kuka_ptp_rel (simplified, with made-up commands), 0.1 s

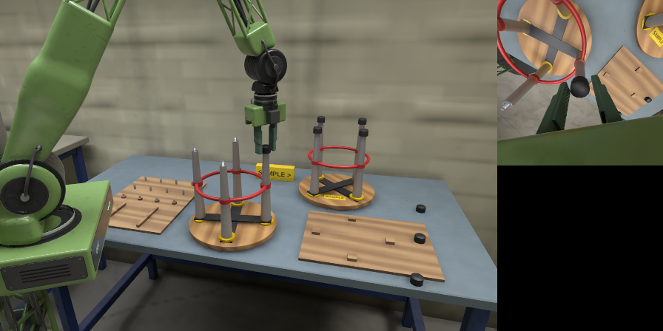R joints -14 26 128 0 26 83, 631 138 249, 0 0 -100, 94 35 0, 38. Torso joints 655. Base. Camera 361 -764 584, 22 90 -37, 97 -24 -2

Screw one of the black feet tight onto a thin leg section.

PTP_REL {A1 0.04, A2 -0.01, A3 0.03, A4 0.03, A5 -0.01, A6 -9.01}
